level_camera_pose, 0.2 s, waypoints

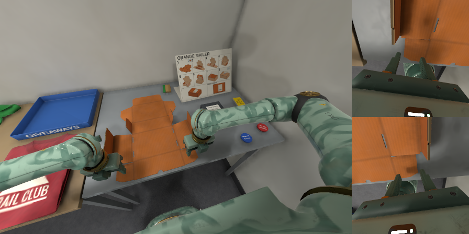R 84 498 227, -5 100 -2, 94 5 35, 50. L -238 498 138, 6 100 2, 98 -6 18, 50. Base. Head -16 49. Camera 549, 0 76 65, 100 0 0
R521624307495600498594505535050 L440625285506600502598494518050 B500500500 E500500

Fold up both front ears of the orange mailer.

R521634307495600498594505535050 L440635286506600502598493518050
